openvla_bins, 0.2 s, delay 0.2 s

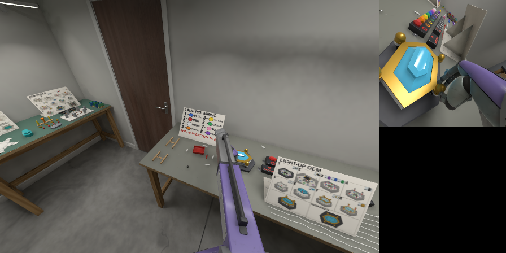R 319 248 978, 0 81 58, 78 36 -51, 13, tips 7 35 120, 25 62 122, 5 64 123, -8 29 69, -17 30 60. Base. Camera 1703, 0 -82 -57

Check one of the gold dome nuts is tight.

127 128 128 128 128 128 0 130 128 128 128 127 127 128 130 129 128 128 126 128 128 127 128 128 128
